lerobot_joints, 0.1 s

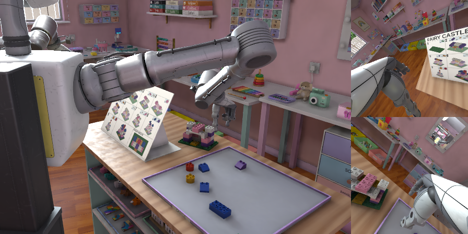R joints 80 106 -116 127 33 -52 108, 498 -559 134, 1 0 -100, 76 -65 0, 46, tips 11 6 134, 16 88 136, 6 47 81, -11 43 71. L joints 77 55 -56 137 62 -102 92, 551 106 316, 0 0 -100, -100 0 0, 104, tips 9 10 133, 25 -112 135, 6 -113 135, -11 -113 131. Torso joints 715. Base. Camera -726 -490 634, 93 10 -36, 10 -99 0
{"right_j1.pos": 79.8, "right_j2.pos": 105.6, "right_j3.pos": -115.9, "right_j4.pos": 127.0, "right_j5.pos": 33.4, "right_j6.pos": -52.2, "right_j7.pos": 107.8, "right_grip.pos": 44, "right_thumb_x.pos": 11.2, "right_thumb_y.pos": 5.7, "right_thumb_z.pos": 134.2, "right_index_x.pos": 16.5, "right_index_y.pos": 87.9, "right_index_z.pos": 135.6, "right_middle_x.pos": 6.5, "right_middle_y.pos": 46.9, "right_middle_z.pos": 80.7, "right_ring_x.pos": -10.6, "right_ring_y.pos": 43.2, "right_ring_z.pos": 71.1, "left_j1.pos": 76.9, "left_j2.pos": 54.7, "left_j3.pos": -55.7, "left_j4.pos": 137.4, "left_j5.pos": 62.3, "left_j6.pos": -101.8, "left_j7.pos": 92.0, "left_grip.pos": 100, "left_thumb_x.pos": 8.8, "left_thumb_y.pos": 9.9, "left_thumb_z.pos": 133.1, "left_index_x.pos": 24.9, "left_index_y.pos": -112.4, "left_index_z.pos": 134.9, "left_middle_x.pos": 6.5, "left_middle_y.pos": -112.6, "left_middle_z.pos": 135.3, "left_ring_x.pos": -11.3, "left_ring_y.pos": -113.2, "left_ring_z.pos": 131.3, "t1.pos": 715.0, "forward.pos": 0.0, "left.pos": 0.0, "turn_left.pos": 0.0}

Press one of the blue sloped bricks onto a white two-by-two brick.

{"right_j1.pos": 75.9, "right_j2.pos": 109.1, "right_j3.pos": -117.0, "right_j4.pos": 132.6, "right_j5.pos": 28.4, "right_j6.pos": -55.8, "right_j7.pos": 115.5, "right_grip.pos": 35, "right_thumb_x.pos": 12.8, "right_thumb_y.pos": 12.6, "right_thumb_z.pos": 134.1, "right_index_x.pos": 16.5, "right_index_y.pos": 86.5, "right_index_z.pos": 135.6, "right_middle_x.pos": 6.5, "right_middle_y.pos": 46.9, "right_middle_z.pos": 80.6, "right_ring_x.pos": -10.6, "right_ring_y.pos": 43.2, "right_ring_z.pos": 71.2, "left_j1.pos": 76.8, "left_j2.pos": 54.7, "left_j3.pos": -55.8, "left_j4.pos": 137.3, "left_j5.pos": 62.2, "left_j6.pos": -101.8, "left_j7.pos": 91.9, "left_grip.pos": 100, "left_thumb_x.pos": 8.8, "left_thumb_y.pos": 9.9, "left_thumb_z.pos": 133.1, "left_index_x.pos": 24.9, "left_index_y.pos": -112.4, "left_index_z.pos": 134.9, "left_middle_x.pos": 6.5, "left_middle_y.pos": -112.6, "left_middle_z.pos": 135.3, "left_ring_x.pos": -11.3, "left_ring_y.pos": -113.2, "left_ring_z.pos": 131.3, "t1.pos": 715.0, "forward.pos": 0.0, "left.pos": 0.1, "turn_left.pos": 0.0}
